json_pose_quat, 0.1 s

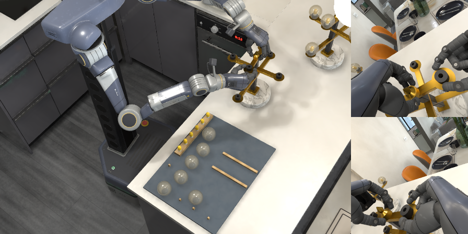R 618 99 255, 8 97 -25, 100 -8 0, 17, tips 15 24 124, 15 69 126, 6 43 74, -10 41 66, -22 40 59. L 617 174 262, 0 -1 -100, -100 -3 0, 24, tips 17 -29 124, 24 -67 125, 6 -67 125, -10 -40 61, -21 -40 56. Base. Camera 1045 -1074 1614, -34 49 -80, 87 49 -8
{"right": {"position": [0.618, 0.099, 0.255], "rotation": [0.415, -0.581, -0.536, -0.451], "gripper": 0.017, "thumb": [0.015, 0.024, 0.124], "index": [0.015, 0.069, 0.126], "middle": [0.006, 0.043, 0.074], "ring": [-0.010, 0.041, 0.066], "little": [-0.022, 0.040, 0.059]}, "left": {"position": [0.617, 0.174, 0.262], "rotation": [0.004, 0.717, -0.698, 0.001], "gripper": 0.024, "thumb": [0.017, -0.029, 0.124], "index": [0.024, -0.067, 0.125], "middle": [0.006, -0.067, 0.125], "ring": [-0.010, -0.040, 0.061], "little": [-0.021, -0.040, 0.056]}, "base": [0.000, 0.000, 0.000]}

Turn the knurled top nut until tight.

{"right": {"position": [0.619, 0.099, 0.255], "middle": [0.006, 0.044, 0.075], "little": [-0.021, 0.040, 0.059]}, "left": {"rotation": [0.004, 0.862, -0.507, 0.001], "gripper": 0.017, "thumb": [0.015, -0.032, 0.124], "index": [0.024, -0.063, 0.125], "middle": [0.006, -0.063, 0.125], "ring": [-0.010, -0.040, 0.066], "little": [-0.021, -0.039, 0.060]}}
